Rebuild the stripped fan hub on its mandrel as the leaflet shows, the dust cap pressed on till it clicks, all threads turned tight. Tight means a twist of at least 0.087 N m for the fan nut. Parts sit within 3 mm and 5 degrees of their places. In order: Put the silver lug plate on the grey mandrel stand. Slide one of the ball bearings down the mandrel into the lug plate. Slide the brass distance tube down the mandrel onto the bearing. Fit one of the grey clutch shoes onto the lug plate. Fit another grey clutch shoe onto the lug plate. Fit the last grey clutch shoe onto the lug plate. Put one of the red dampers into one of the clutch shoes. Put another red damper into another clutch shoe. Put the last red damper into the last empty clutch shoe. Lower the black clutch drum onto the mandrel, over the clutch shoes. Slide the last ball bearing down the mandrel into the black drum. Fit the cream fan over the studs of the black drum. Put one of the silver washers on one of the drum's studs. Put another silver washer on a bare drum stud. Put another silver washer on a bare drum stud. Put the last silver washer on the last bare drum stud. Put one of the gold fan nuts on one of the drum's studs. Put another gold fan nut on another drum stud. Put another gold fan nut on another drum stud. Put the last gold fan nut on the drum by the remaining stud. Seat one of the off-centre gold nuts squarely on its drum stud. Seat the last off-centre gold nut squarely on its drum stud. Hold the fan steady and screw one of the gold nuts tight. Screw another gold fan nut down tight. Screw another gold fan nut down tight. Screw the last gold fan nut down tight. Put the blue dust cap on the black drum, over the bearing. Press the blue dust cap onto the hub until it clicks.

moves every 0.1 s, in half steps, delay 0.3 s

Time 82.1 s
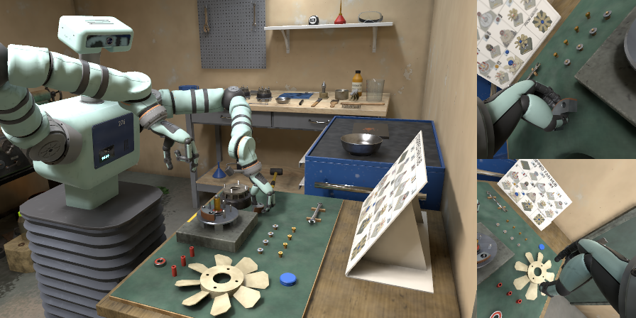C520 R465582464500600500592500462031t512509604i513569605m505537562e387516428 L513643531483598509411481542015t513475604i520448604m506448605e494568607

hold
Lt501488496i499506498m499505498
Lt499500500i500501500m500501500
Lt500501500i500499500m500499500
Lt500501500i500498500m500498500
Lt500501500i500497500m500498500
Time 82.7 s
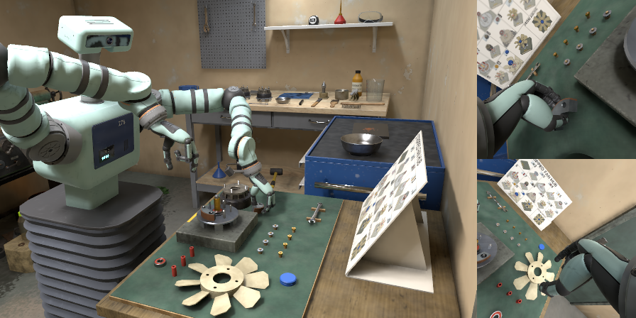C520 R465582464500600500592500462031t512509604i513569605m505537562e387516428 L513643531483598509411481542016t513476604i520447604m506448605e494568607

Lt500502500i500497500m500497500
Lt500505500i500495500m500495500
Lm500495500
Lt500503500
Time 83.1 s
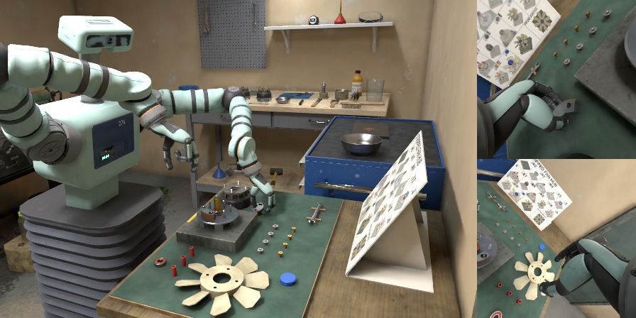C520 R465582465500600500592500462031t512509604i513569605m505537562e387516428 L513643531483598509411481542021t512478604i521445605m505445605e494568607

Lt500501500
hold
Lt500499500i499499501
hold
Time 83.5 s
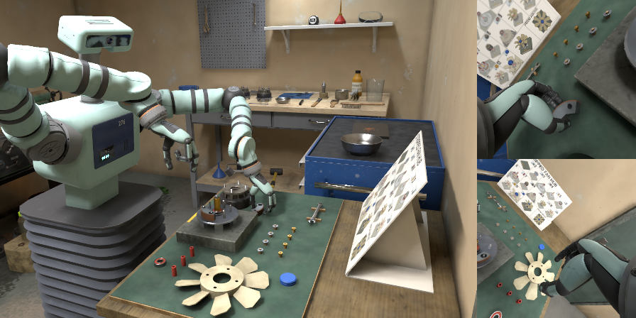C520 R465582464500600500592500462031t512509604i513569605m505537562e387516428 L513643531483598509411481542030t512483604i521440605m506440605e494568607

hold
L497480501
L497462501
L499452502
L497452501
L497468501
L500486500
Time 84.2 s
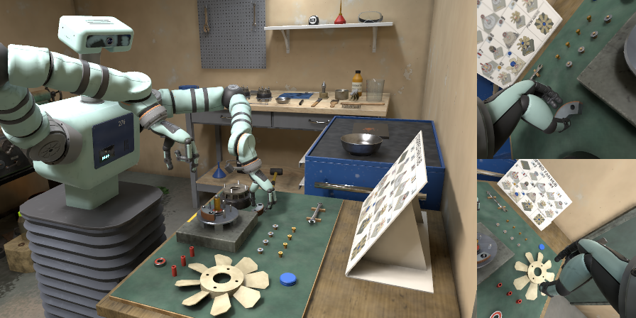C520 R465582464500600500592500462031t512509604i513569605m505537562e387516428 L513639531483598508411481542030t512482604i520439606m506440605e494566608

L500494500
hold
hold
hold
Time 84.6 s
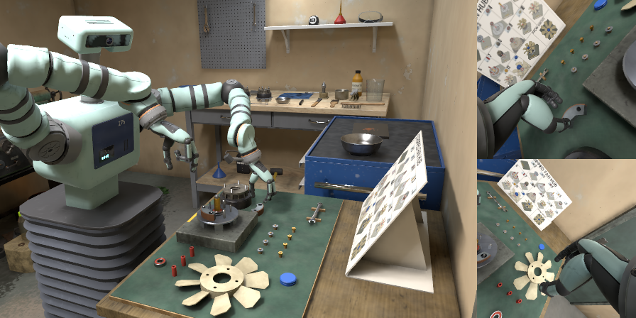C520 R465582464500600500592500462031t512509604i513569605m505537562e387516428 L513633531483598508411481542030t512482604i520439606m506440605e493562609

L497496501504500509500
L499498502506500518500e503492483
L499506502507500519500
L497512501509500515500
L497508501506500509500
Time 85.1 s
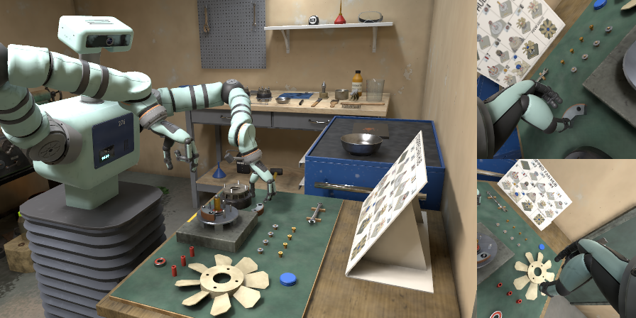C520 R465582465500600500592500462031t512509604i513569605m505537562e387516428 L513633531480598510412478542030t512482604i520439606m506440605e493562608

L499504502501500503500
hold
hold
L497496501
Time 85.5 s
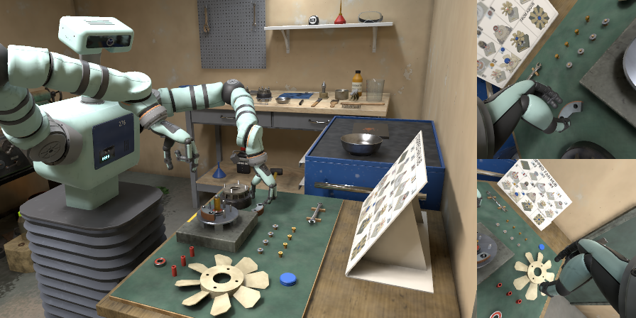C520 R465582464500600500592500462031t512509604i513569605m505537562e387516428 L513635531469594515415466540030t512482604i520439606m506440605e494562605

hold
L498500499
L497518501
L497536501500502500500
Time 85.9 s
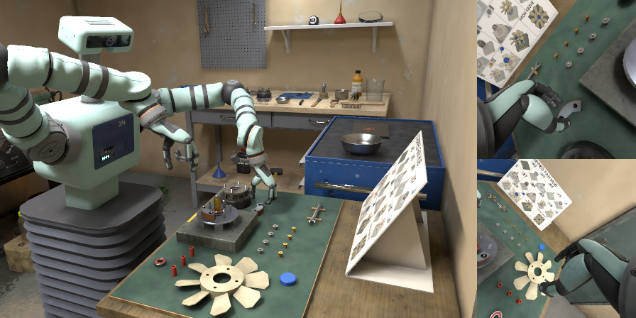C520 R465582465500600500592500462031t512509604i513569605m505537562e387516428 L513635531469594515415466541030t512482604i520439606m506440605e494562605

L499532502
L499520502
L497510501
L497504501
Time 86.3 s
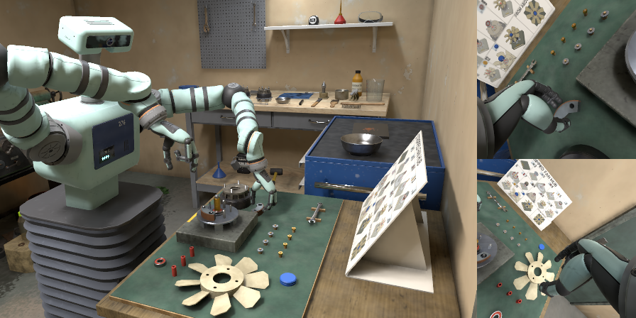C520 R465582464500600500592500462031t512509604i513569605m505537562e387516428 L513641531469594515416465541030t512482604i520439606m506440605e494565604

hold
Li501499500
hold
hold
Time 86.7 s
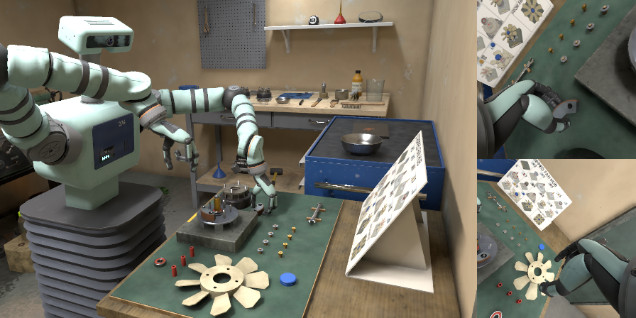C520 R465582464500600500592500462031t512509604i513569605m505537562e387516428 L513643531469594515416466541030t512482604i519440605m506440605e495567604

Lt500495500i500504500m500504500
hold
Li500504500m500504500
Lt500496500i500504500m500505500
Lt500496500i500499500m500500501
Lt501492498i500503499m500503499
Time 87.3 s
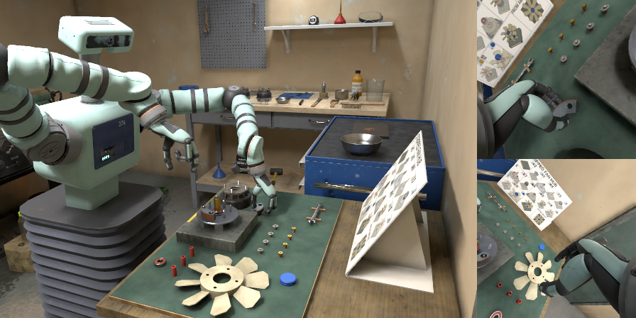C520 R465582464500600500592500462031t512509604i513569605m505537562e387516428 L513643531469594515416466541023t512478604i520443605m506443605e495567604

Lt502482494i499508497m499508496
Lt503475490i498513496m499512494
L499490502t502477491
L497476501i498514496m500513495
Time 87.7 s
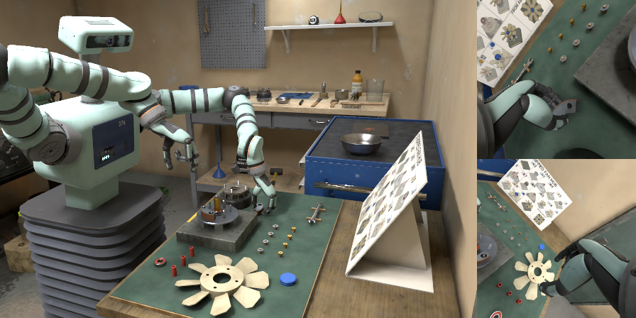C520 R465582464500600500592500462031t512509604i513569605m505537562e387516428 L513643531469594515416466541019t513476604i520444605m506444605e495567604

L493454496
L487430487499500497500
L477420469i499513496
L460426447499500494500
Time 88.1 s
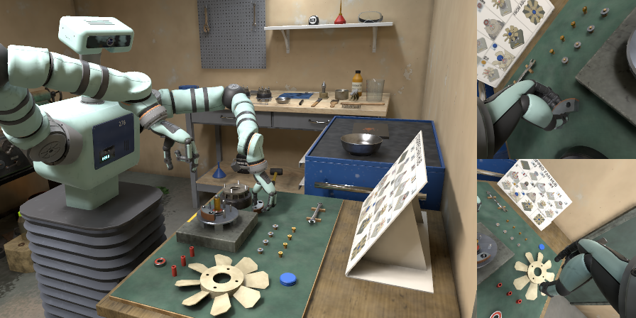C520 R465582464500600500592500462031t512509604i513569605m505537562e387516428 L513640531469594515416466541016t513474604i519445605m505445605e494566604

L447440433495500492500
L442452422495498492500
L440458418496498491500
L437460419495500490500
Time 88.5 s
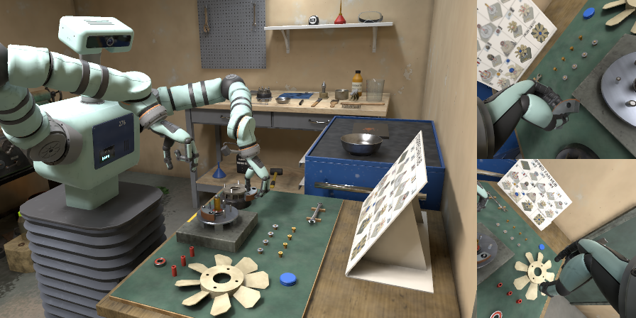C520 R465582465500600500592500462031t512509604i513569605m505537562e387516428 L506624522473595513414470542016t513474604i520445605m506445605e494557600

L445478433495500492500
L462508455496500495500
L480520476
L493514493
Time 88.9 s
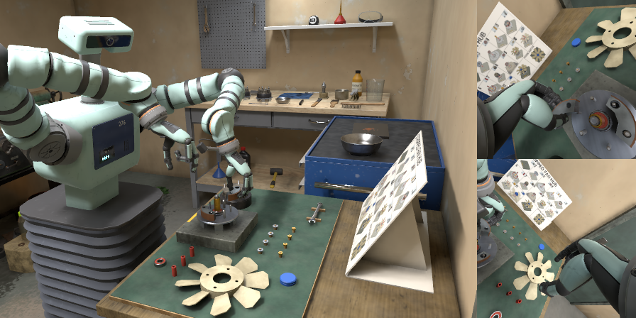C520 R465582464500600500592500462031t512509604i513569605m505537562e387516428 L494616504480597510412477542016t513474604i520446605m506445605e493550584

hold
hold
hold
L499496502
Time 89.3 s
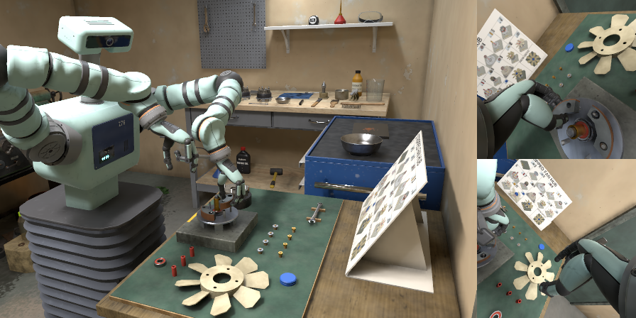C520 R465582464500600500592500462031t512509604i513569605m505537562e387516428 L490620499481598509412479542016t513474604i520446605m506445605e492551576

hold
hold
hold
L500498504
hold
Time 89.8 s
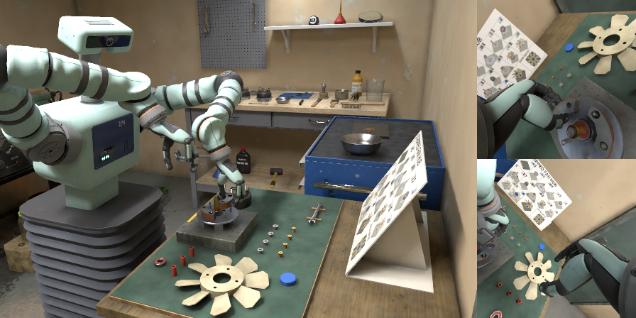C520 R465582464500600500592500462031t512509604i513569605m505537562e387516428 L490620499481598509412479542016t513474604i520446605m506445605e492551576

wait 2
L499500502
L499504502
L499506502
L499506502
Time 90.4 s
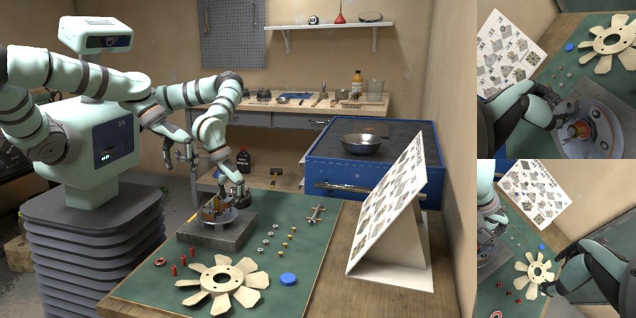C520 R465582464500600500592500462031t512509604i513569605m505537562e387516428 L490620499481598509412479542016t513474604i520446605m506445605e492551577

L499506502
L498506503498500499500
L498516503
L499524502
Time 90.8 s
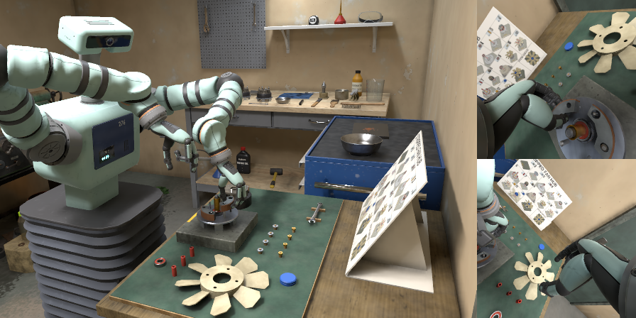C520 R465582464500600500592500462031t512509604i513569605m505537562e387516428 L490622499481598509412479542016t513474604i520446605m506445605e492552576

L499518502
L498508503
L498502503t504477491m498513494
hold
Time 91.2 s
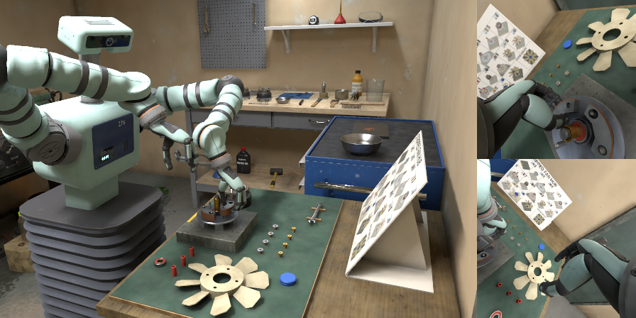C520 R465582464500600500592500462031t512509604i513569605m505537562e387516428 L490626499481598508412480542016t512474604i520446605m506445605e493555576

L499498502
hold
hold
Lt501488496i499506498m500506498
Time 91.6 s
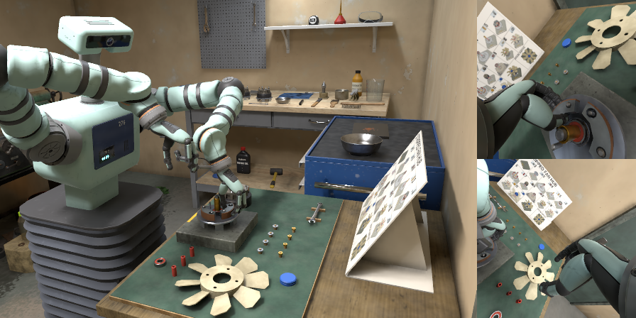C520 R465582464500600500592500462031t512509604i513569605m505537562e387516428 L490627499481598508412480542016t513474604i520446605m505446605e493556576

Lt499500500i500501500m500501500
Lt500501500i500499500m500499500
Lt500501500i500498500m500498500
Lt500501500i500498500m500498500
Li500498500m500498500
